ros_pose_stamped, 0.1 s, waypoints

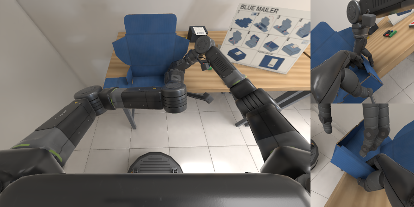R 532 -113 886, 0 0 -100, -5 100 0, 5, tips 16 40 123, 21 60 126, 4 60 125, -12 60 121, -28 59 110. L 435 -99 956, 37 -6 -93, -91 15 -37, 76, tips 15 -1 124, 21 -93 126, 4 -93 125, -12 -93 122, -28 -93 108. Base. Head 0 55. Camera 89 -2 1355, 53 0 -85, 0 -100 0
right_pose: {position: {x: 0.5315, y: -0.1128, z: 0.8863}, orientation: {x: -0.025, y: 1.000, z: 0.000, w: 0.002}}
right_gripper: {position: 0.0051}
right_thumb: {thumb_x: 0.0156, thumb_y: 0.0398, thumb_z: 0.1234}
right_index: {index_x: 0.0210, index_y: 0.0596, index_z: 0.1259}
right_middle: {middle_x: 0.0043, middle_y: 0.0602, middle_z: 0.1251}
right_ring: {ring_x: -0.0123, ring_y: 0.0603, ring_z: 0.1214}
right_little: {little_x: -0.0277, little_y: 0.0593, little_z: 0.1096}
left_pose: {position: {x: 0.4350, y: -0.0990, z: 0.9556}, orientation: {x: -0.634, y: 0.750, z: -0.144, w: 0.123}}
left_gripper: {position: 0.0765}
left_thumb: {thumb_x: 0.0146, thumb_y: -0.0011, thumb_z: 0.1242}
left_index: {index_x: 0.0211, index_y: -0.0926, index_z: 0.1255}
left_middle: {middle_x: 0.0038, middle_y: -0.0926, middle_z: 0.1251}
left_ring: {ring_x: -0.0125, ring_y: -0.0933, ring_z: 0.1216}
left_little: {little_x: -0.0275, little_y: -0.0931, little_z: 0.1078}
base: {forward: 0.0000, left: 0.0000, turn_left: 0.000}
head: {pan: -0.002, tilt: 0.959}

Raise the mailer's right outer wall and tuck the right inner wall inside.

right_pose: {position: {x: 0.5315, y: -0.1127, z: 0.8861}, orientation: {x: -0.027, y: 1.000, z: 0.003, w: 0.003}}
right_gripper: {position: 0.0005}
right_thumb: {thumb_x: 0.0157, thumb_y: 0.0517, thumb_z: 0.1189}
right_index: {index_x: 0.0205, index_y: 0.0520, index_z: 0.1231}
right_middle: {middle_x: 0.0045, middle_y: 0.0580, middle_z: 0.1236}
right_ring: {ring_x: -0.0122, ring_y: 0.0604, ring_z: 0.1213}
right_little: {little_x: -0.0278, little_y: 0.0585, little_z: 0.1091}
left_pose: {position: {x: 0.4366, y: -0.0958, z: 0.9448}, orientation: {x: -0.633, y: 0.751, z: -0.144, w: 0.123}}
left_thumb: {thumb_x: 0.0146, thumb_y: -0.0008, thumb_z: 0.1242}
left_index: {index_x: 0.0210, index_y: -0.0928, index_z: 0.1255}
left_middle: {middle_x: 0.0037, middle_y: -0.0929, middle_z: 0.1251}
left_ring: {ring_x: -0.0125, ring_y: -0.0935, ring_z: 0.1216}
left_little: {little_x: -0.0277, little_y: -0.0940, little_z: 0.1078}
base: {forward: 0.0008, left: -0.0001, turn_left: 0.000}
head: {pan: -0.018, tilt: 0.947}
